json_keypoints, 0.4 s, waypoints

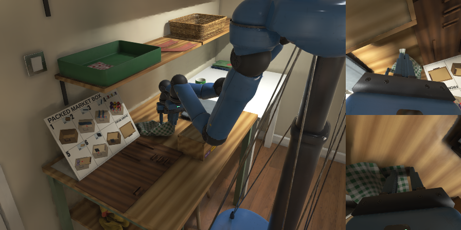R 615 -156 13, 1 1 -100, -74 -67 -2, 34. L 479 -23 123, 14 -2 -99, 57 82 6, 2. Base. Camera -124 996 815, 45 -75 -48, -86 -51 0
{"right": {"points": [612.8, -158.1, 132.9, 634.8, -138.2, 13.5, 594.2, -174.5, 12.4]}, "left": {"points": [462.2, -20.1, 241.7, 484.8, -13.8, 123.6, 472.5, -31.6, 122.2]}, "base": [0.0, 0.0, 0.000]}

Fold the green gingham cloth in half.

{"right": {"points": [613.0, -158.0, 131.6, 632.4, -140.5, 12.1, 597.0, -172.2, 11.1]}, "left": {"points": [462.3, -20.1, 241.6, 484.7, -14.2, 123.4, 472.9, -31.2, 122.2]}, "base": [-0.2, 0.0, 0.000]}
